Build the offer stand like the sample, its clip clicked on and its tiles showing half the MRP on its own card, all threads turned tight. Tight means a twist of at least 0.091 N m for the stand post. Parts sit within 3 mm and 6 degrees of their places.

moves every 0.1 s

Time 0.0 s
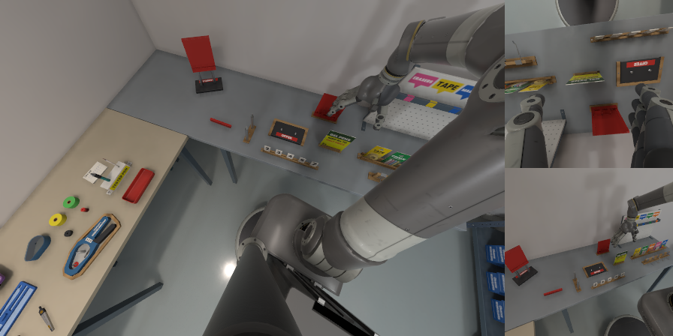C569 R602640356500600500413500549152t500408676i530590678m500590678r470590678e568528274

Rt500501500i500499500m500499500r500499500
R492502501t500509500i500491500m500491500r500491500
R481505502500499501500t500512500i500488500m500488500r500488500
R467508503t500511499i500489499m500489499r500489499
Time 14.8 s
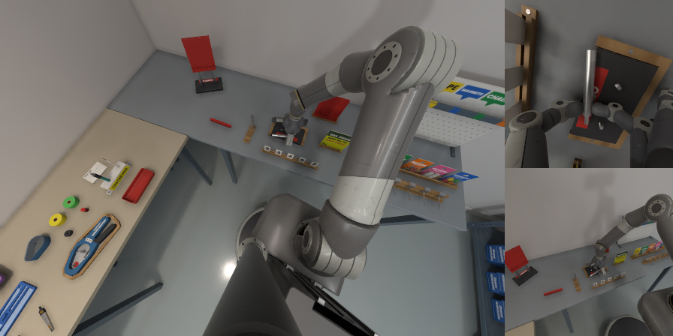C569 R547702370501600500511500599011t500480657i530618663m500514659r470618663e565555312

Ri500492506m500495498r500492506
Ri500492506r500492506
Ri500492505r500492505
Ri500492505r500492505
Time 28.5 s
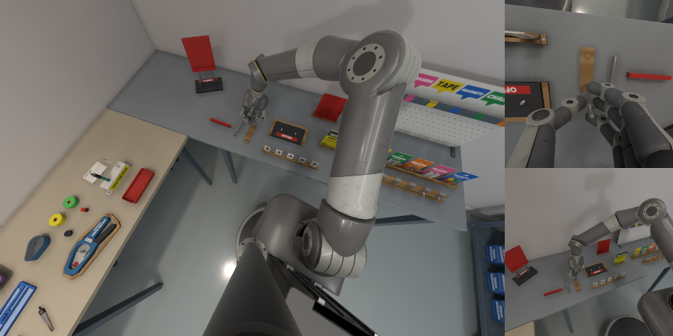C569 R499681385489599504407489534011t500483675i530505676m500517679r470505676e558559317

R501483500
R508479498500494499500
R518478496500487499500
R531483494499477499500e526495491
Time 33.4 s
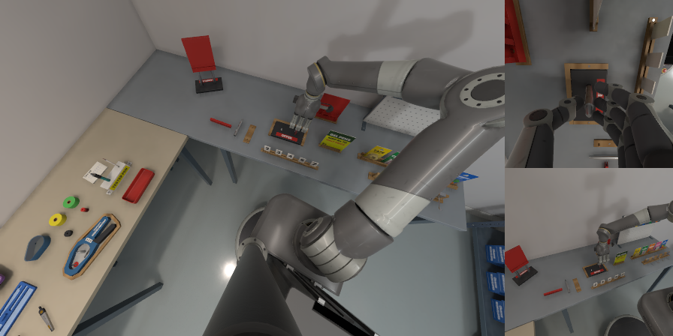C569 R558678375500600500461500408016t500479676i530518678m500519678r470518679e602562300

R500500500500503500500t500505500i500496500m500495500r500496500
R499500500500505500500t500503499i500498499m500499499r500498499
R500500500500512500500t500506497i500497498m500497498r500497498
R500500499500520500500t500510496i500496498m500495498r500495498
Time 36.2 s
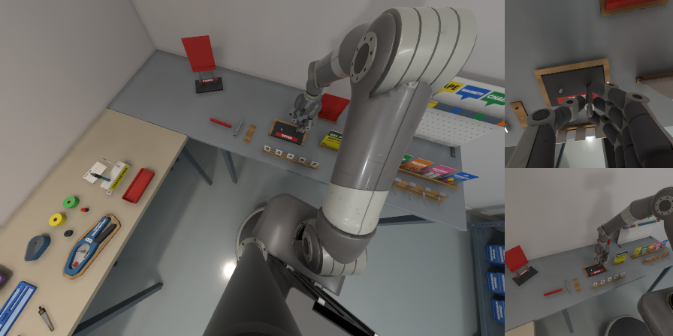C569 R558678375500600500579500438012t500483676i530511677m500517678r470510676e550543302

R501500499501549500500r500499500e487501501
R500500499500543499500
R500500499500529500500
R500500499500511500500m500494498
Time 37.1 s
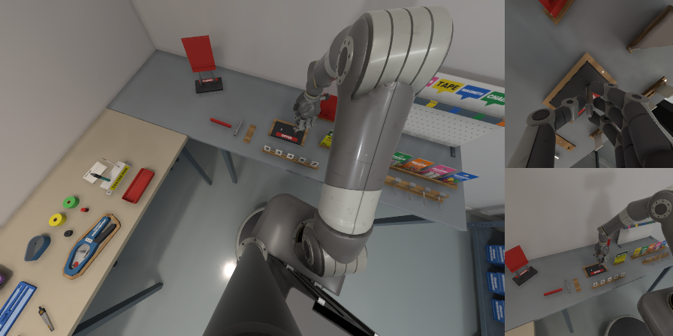C569 R558678375500600500535500407012t500482676i530510677m500517678r470510676e544543302

R500500499500490500500t500498500i500502500m500502500r500501500
R500500499500480500500t500497500i500504500m500503500r500503500
R500500500500467500500t500496500i500505500m500504500r500505500
R501500500500454500500t500495500i500508501r500509501
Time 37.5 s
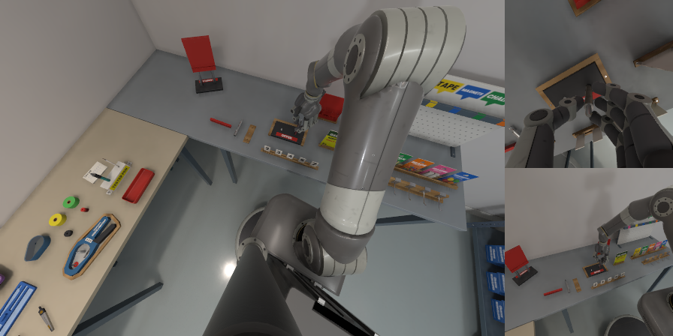C569 R558678375500600500562500421018t500479676i530513677m500520678r470512676e547543302

R500500500500448500500i500507501r500508501
R500500500500447500500t500499500i500506501r500506501
R500499500500446500500r500503501
R500499500499446500500m500499500r500502501e521501499
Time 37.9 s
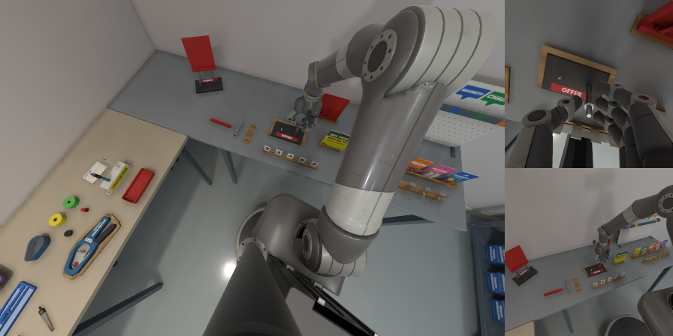C569 R558678375501600500600499502023t500476676i530521678m500522679r470520678e555543301

R500500500499446500500
R501500501500446501500
R500500500500446501500
R500500499500447500500
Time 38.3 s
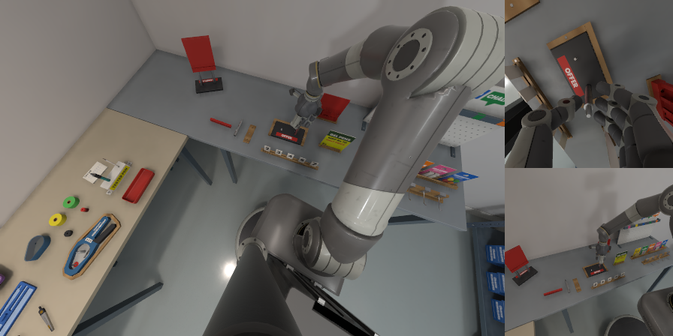C569 R558678375500600500565500576022t500476676i530521678m500521678r470521678e563543301

R500501499500447500500
R500500500499446500500
R500500500499446500500
R500500500500447500500
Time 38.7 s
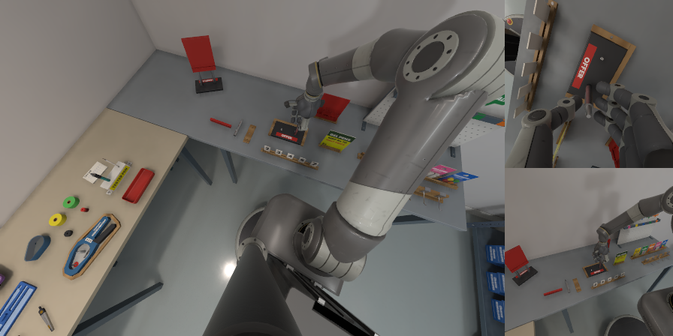C569 R558678375501600500488500599022t500476676i530521678m500521678r470521678e570545301

R500500500500447500500
R500500500500446500500
R501500500500447500500e520507499
R501500500499448500500
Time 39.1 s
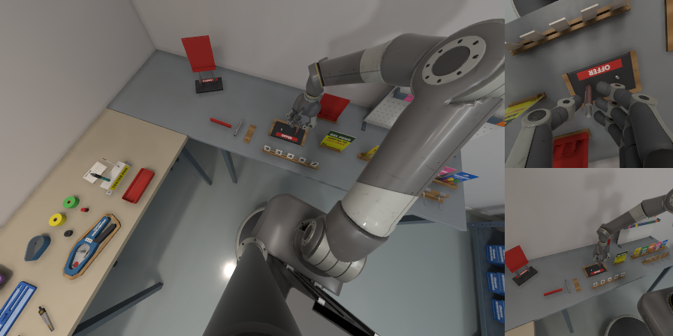C569 R558678375501600500419500559022t500476676i530521678m500521678r470521678e578547300

R500500500499449500500
R499500500500449500500
R500500499500449500500
R501500500500449500500
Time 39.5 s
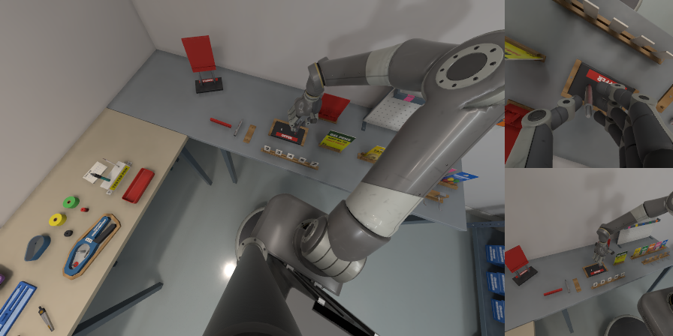C569 R558678375500600500401501483022t500476676i530521678m500521678r470521678e585550300

R501500500500449500500
R500500500500449500500
R500500500500451500500
R500500500499454500500
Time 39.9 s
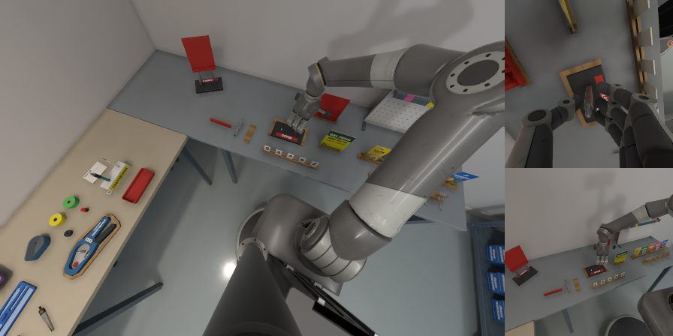C569 R558678375500600500441500419022t500476676i530521678m500521678r470521678e590553300

R500500500500464500500
R499500500500483500500
R500500499500496500500
R500500500
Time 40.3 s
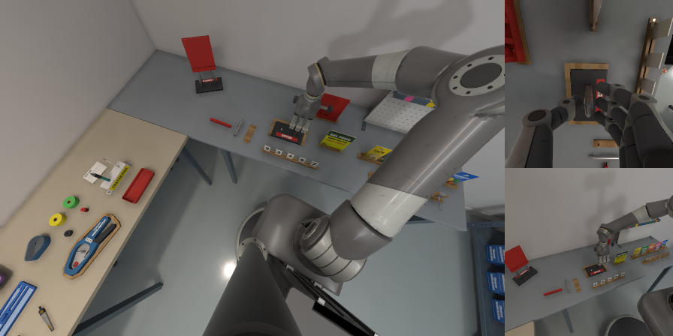C569 R558678375500600500462500407022t500476676i530521678m500521678r470521678e592554300

hold
Rt500506500i500495500m500494500r500495500
R500500500500501500500
R500500500500502500500t500506500i500495500m500494500r500494500
R500500500500504500500t500502499i500499500m500498499r500499500
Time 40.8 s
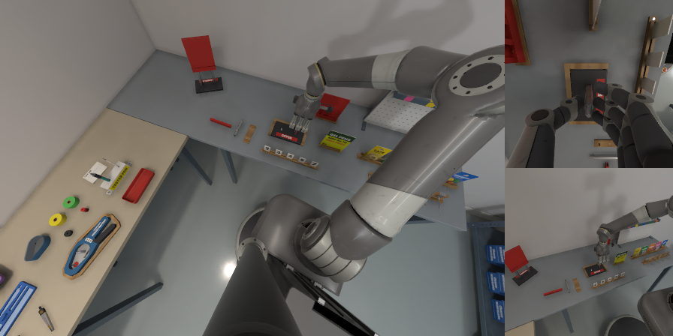C569 R558678375500600500461500408014t500480676i530517678m500517679r470517678e592554300

R500500500500507500500t500506497i500498499m500496498r500498499e501501500
R500500500500513500500t500510496i500497498m500494497r500496498
R500500499500523500500t500511495i500496498m500493497e489493501
R500500499500538500500i500496499m500492497r500496498e480488501
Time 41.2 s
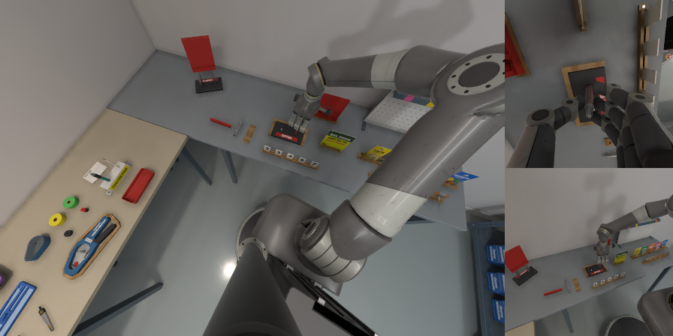C569 R558678375500600500441500419011t500483675i530514676m500517678r470513677e590553300

R500499499500548500500t500510496
R500499499500551500500
R499499499500551500500t500509497r500499500
R499499499500551500500m500491497
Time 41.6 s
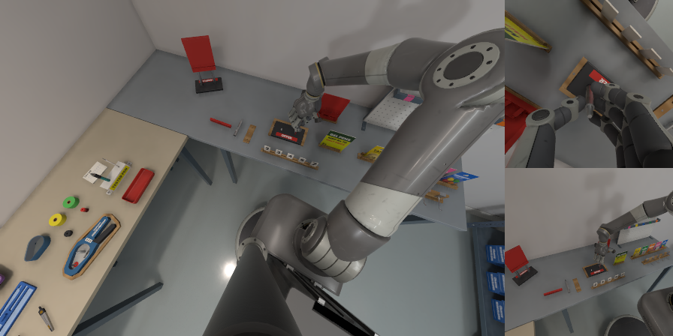C569 R558678375500600500402500482011t500483675i530511676m500517678r470511676e583549300

R499499499500552500500
R499499499500553500500
R499499500500553499500
R499499500500553499500m500490497
